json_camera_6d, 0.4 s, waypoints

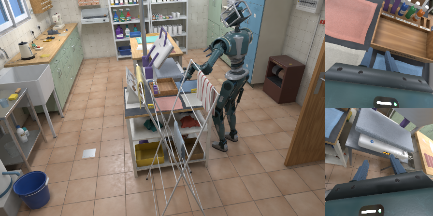R 509 -638 2722, -79 47 40, -35 -87 34, 60. L 191 -259 2343, -62 73 29, -22 -51 83, 35. Base. Camera 1134, -4 -85 -52
{"right": {"position": [0.509, -0.638, 2.722], "rotation": [-0.509, -0.131, -0.851, -0.349, -0.872, 0.343], "gripper": 0.060}, "left": {"position": [0.191, -0.259, 2.343], "rotation": [-0.754, -0.453, -0.476, -0.218, -0.512, 0.831], "gripper": 0.035}, "base": [0.000, 0.000, 0.000]}

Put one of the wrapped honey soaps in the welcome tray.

{"right": {"position": [0.509, -0.639, 2.722], "rotation": [-0.509, -0.131, -0.851, -0.349, -0.872, 0.343], "gripper": 0.060}, "left": {"position": [0.311, -0.231, 2.345], "rotation": [-0.748, -0.453, -0.484, -0.226, -0.512, 0.829], "gripper": 0.043}, "base": [0.000, 0.000, 0.000]}
